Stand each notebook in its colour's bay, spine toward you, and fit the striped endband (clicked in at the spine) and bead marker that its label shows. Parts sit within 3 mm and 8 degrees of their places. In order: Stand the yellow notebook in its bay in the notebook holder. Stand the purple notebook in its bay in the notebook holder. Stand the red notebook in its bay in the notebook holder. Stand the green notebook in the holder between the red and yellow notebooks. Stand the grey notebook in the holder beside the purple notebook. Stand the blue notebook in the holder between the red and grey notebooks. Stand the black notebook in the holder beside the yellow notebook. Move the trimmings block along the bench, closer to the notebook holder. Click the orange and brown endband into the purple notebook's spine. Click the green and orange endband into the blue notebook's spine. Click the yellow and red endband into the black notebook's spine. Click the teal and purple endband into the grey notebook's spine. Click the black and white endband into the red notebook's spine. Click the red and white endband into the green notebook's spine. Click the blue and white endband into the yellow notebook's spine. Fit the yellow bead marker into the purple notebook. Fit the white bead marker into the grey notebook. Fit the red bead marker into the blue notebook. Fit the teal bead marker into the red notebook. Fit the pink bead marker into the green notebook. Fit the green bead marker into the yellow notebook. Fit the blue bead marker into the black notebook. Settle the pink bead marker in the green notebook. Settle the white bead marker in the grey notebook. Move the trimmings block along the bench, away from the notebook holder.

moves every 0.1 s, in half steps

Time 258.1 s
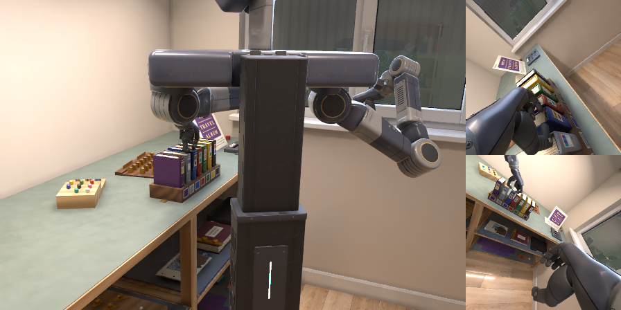C516 R613568616498599514428489569050t515514624i521579625m504579625r487580622l473582609e635578544 L467601639496600501466500406014t516474606i518434607m506456563r490457556l478458551e524540582

Li500498501
hold
hold
hold
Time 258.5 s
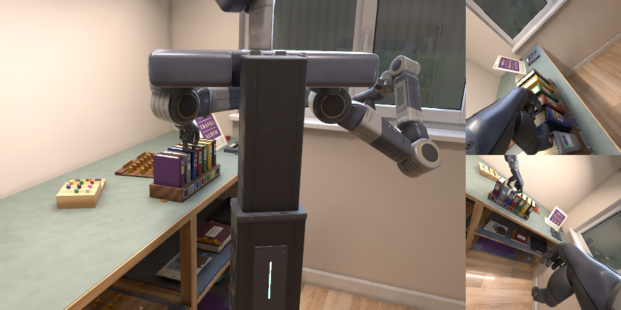C516 R613568616498599514428489569050t515514624i521579625m504579625r487580622l473582609e635578544 L467601639496600501466500406014t516474606i518433607m506456563r490457556l478458551e524540582

hold
hold
hold
hold
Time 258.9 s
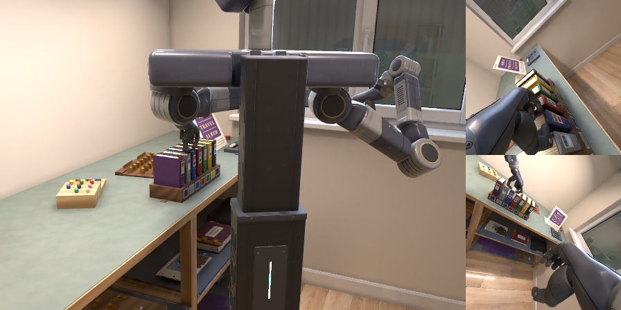C516 R613568616498599514428489569050t515514624i521579625m504579625r487580622l473582609e635578544 L467601639496600501466500406015t516474606i517433608m506456563r490457556l478458551e524540582

Lm500501504r500502503l501502502
Lt501500500m500500506r500503504l500501503
Lm500500506r500502507l501502506
Lm500500506l500500504
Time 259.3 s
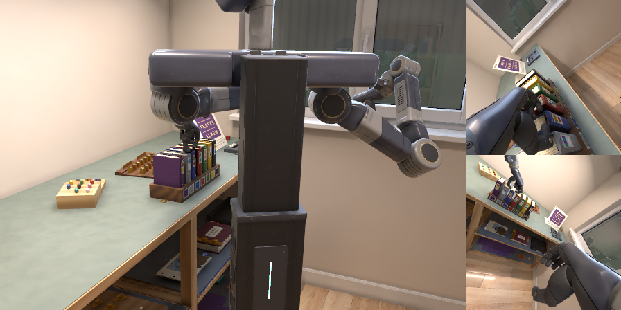C516 R613568616498599514428489569050t515514624i521579625m504579625r487580622l473582609e635578544 L467601639496600501466500406015t517474606i518433608m506456568r490460560l478460554e524540582

Lm500500505r500501503l500500502
Lm500500504r500500502l500500502
Lr500500502
Lr500500502
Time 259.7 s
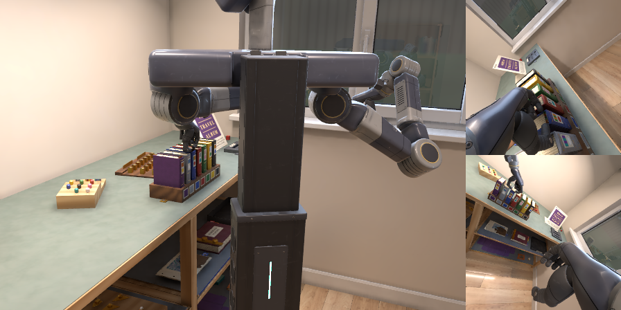C516 R613568616498599514428489569050t515514624i521579625m504579625r487580622l473582609e635578544 L467601639496600501466500406014t517474606i518433608m506456574r490460564l478460558e524540582

Lr500500502l501500501
hold
Ll500500501
Ll500501501
hold
L498498497500504497500
L498494497497510492500t501499500i500501500
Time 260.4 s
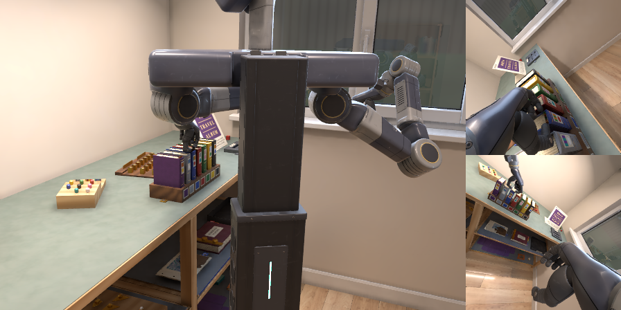C516 R613568616498599514428489569050t515514624i521579625m504579625r487580622l473582609e635578544 L467601639496600502465500406014t517474606i518433608m506456574r490460566l478461560e523540583

L499494498497510492500t500495500i500505500
hold
Lt500496500i500505500
L499498496499500498500i501505500
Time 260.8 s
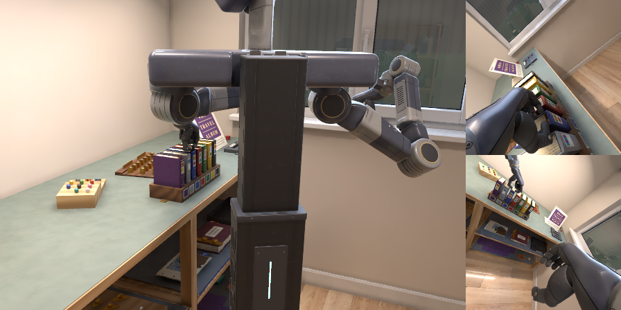C516 R613568616498599514428489569050t515514624i521579625m504579625r487580622l473582609e635578544 L467601639500600500461500408008t517470607i518437608m506456574r490460566l478461560e521540585

Lt501499500i501505500e497494502
Lt500498500i500505500
Lt500497500i500505500
Lt500496500i501505500
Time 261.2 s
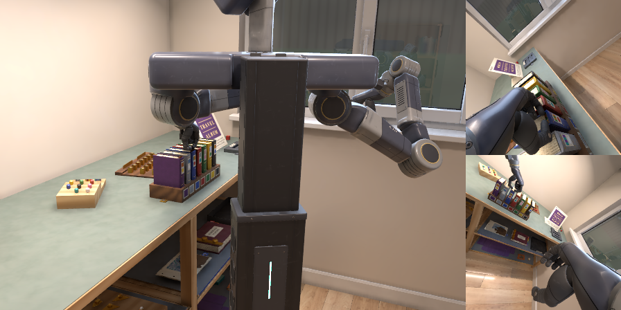C516 R613568616498599514428489569050t515514624i521579625m504579625r487580622l473582609e636578544 L467600639500600500461500408003t517467607i518443608m506456574r490460566l478461560e521539585

Lt500496500i501505500
Lt500497500i501505500
Lt500497500
Lt500497499i500502499
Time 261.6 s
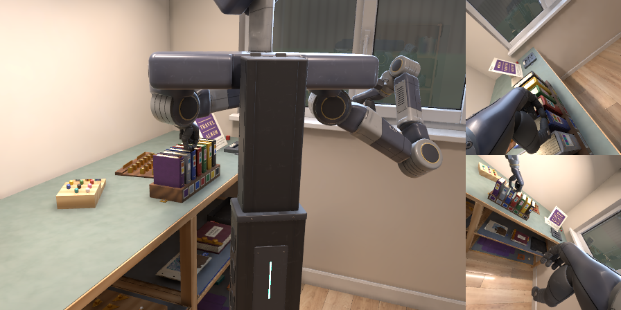C516 R613568616498599514428489569050t515514624i521579625m504579625r487580622l473582609e636578544 L467600639500600500461500408000t518463607i520449608m506456574r490460566l478461560e521539585

Lt500496499
Lt500495500
L499504498
L499510498t500500499i500502499
